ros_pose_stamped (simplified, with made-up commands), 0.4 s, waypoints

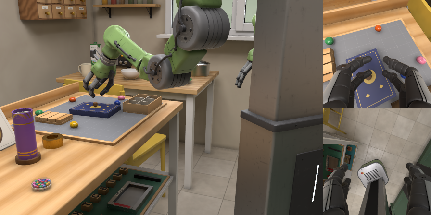R 367 -272 105, 4 2 -100, -40 -91 -3, 126, tips 18 -74 147, 18 74 147, -18 74 147, -18 -74 147. L 583 337 89, 51 24 -82, 43 -90 1, 24, tips 18 20 147, 18 -20 146, -18 -20 146, -18 20 146. Base. Camera -620 578 377, 88 -38 -29, -40 -92 0
right_pose: {position: {x: 0.3668, y: -0.2722, z: 0.1049}, orientation: {x: -0.978, y: 0.206, z: -0.018, w: 0.012}}
right_gripper: {position: 0.1261}
right_thumb: {thumb_x: 0.0184, thumb_y: -0.0738, thumb_z: 0.1467}
right_index: {index_x: 0.0184, index_y: 0.0736, index_z: 0.1467}
right_middle: {middle_x: -0.0184, middle_y: 0.0736, middle_z: 0.1467}
right_ring: {ring_x: -0.0184, ring_y: -0.0736, ring_z: 0.1467}
left_pose: {position: {x: 0.5832, y: 0.3372, z: 0.0892}, orientation: {x: -0.931, y: -0.214, z: -0.290, w: 0.061}}
left_gripper: {position: 0.0244}
left_thumb: {thumb_x: 0.0185, thumb_y: 0.0202, thumb_z: 0.1465}
left_index: {index_x: 0.0184, index_y: -0.0202, index_z: 0.1464}
left_middle: {middle_x: -0.0184, middle_y: -0.0203, middle_z: 0.1465}
left_ring: {ring_x: -0.0184, ring_y: 0.0204, ring_z: 0.1465}
base: {forward: 0.0000, left: 0.0000, turn_left: 0.000}

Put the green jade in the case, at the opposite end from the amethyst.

right_pose: {position: {x: 0.3669, y: -0.2717, z: 0.1049}, orientation: {x: -0.978, y: 0.206, z: -0.018, w: 0.012}}
left_pose: {position: {x: 0.5987, y: 0.4871, z: 0.0888}, orientation: {x: -0.884, y: -0.358, z: -0.277, w: 0.113}}
left_thumb: {thumb_x: 0.0184, thumb_y: 0.0206, thumb_z: 0.1466}
left_index: {index_x: 0.0184, index_y: -0.0208, index_z: 0.1465}
left_middle: {middle_x: -0.0184, middle_y: -0.0204, middle_z: 0.1464}
left_ring: {ring_x: -0.0184, ring_y: 0.0204, ring_z: 0.1466}
base: {forward: 0.0001, left: 0.0000, turn_left: 0.000}
